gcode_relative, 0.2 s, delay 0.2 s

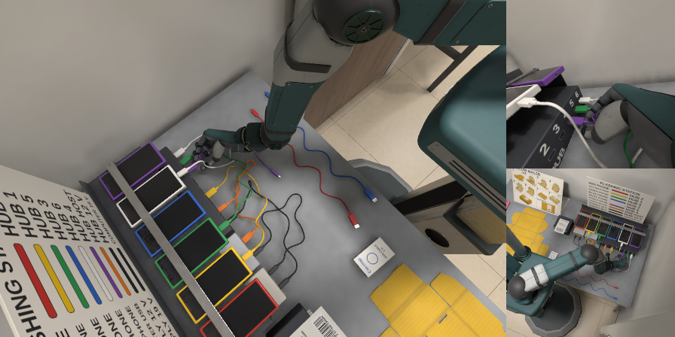R 456 484 38, -2 83 -56, 99 -4 -9, 10, tips 15 29 124, 15 64 126, 6 43 74. Base. Camera 152 502 719, 27 -16 -95, -64 -77 -5

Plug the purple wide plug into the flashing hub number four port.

G91 G1 X0.0 Y0.0 Z0.0 A0.0 B0.0 C0.0 S9.7
